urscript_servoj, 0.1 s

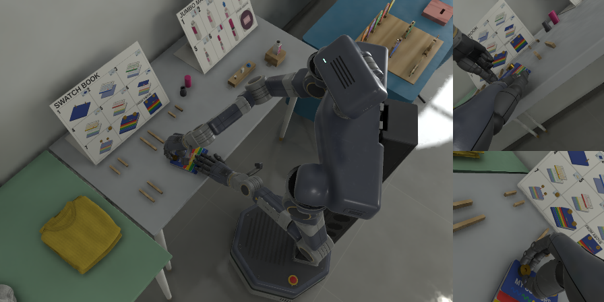R joints 16 45 -79 78 10 -74 70, 541 -26 833, 1 0 -100, 99 -12 1, 11, tips 9 35 123, 25 61 125, 5 62 125, -10 43 56, -22 41 51. L joints -9 -17 -26 93 -28 -23 24, 375 -26 760, 31 -15 -94, -84 42 -34, 30, tips 55 -104 74, 27 -144 97, 5 -154 101, -17 -145 97, -40 -123 85. Torso joints 620. Base. Camera 229 691 2226, 8 -49 -87, -97 -23 5
servoj([0.2838, 0.7898, -1.3730, 1.3649, 0.1681, -1.2993, 1.2131]) # right
rq_move(225) # right
set_thumb([0.009, 0.035, 0.123]) # right
set_index([0.025, 0.061, 0.125]) # right
set_middle([0.005, 0.062, 0.125]) # right
set_ring([-0.010, 0.043, 0.056]) # right
set_little([-0.022, 0.041, 0.051]) # right
servoj([-0.1644, -0.2909, -0.4467, 1.6239, -0.4933, -0.3981, 0.4245]) # left
rq_move(175) # left
set_thumb([0.055, -0.104, 0.074]) # left
set_index([0.027, -0.144, 0.097]) # left
set_middle([0.005, -0.154, 0.101]) # left
set_ring([-0.017, -0.145, 0.097]) # left
set_little([-0.040, -0.123, 0.085]) # left
set_torso([0.620])
set_base([0.000, 0.000, 0.0000])

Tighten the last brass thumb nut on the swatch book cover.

servoj([0.2014, 0.7997, -1.3294, 1.3148, 0.1353, -1.4068, 1.3734]) # right
rq_move(255) # right
set_thumb([0.022, 0.063, 0.111]) # right
set_index([0.021, 0.046, 0.119]) # right
set_middle([0.005, 0.047, 0.118]) # right
set_little([-0.021, 0.041, 0.052]) # right
servoj([-0.1921, -0.2543, -0.4351, 1.5970, -0.4125, -0.5004, 0.3887]) # left
rq_move(215) # left
set_index([0.027, -0.143, 0.097]) # left
set_middle([0.004, -0.124, 0.124]) # left
set_ring([-0.017, -0.140, 0.103]) # left
set_base([0.000, 0.000, -0.0002])
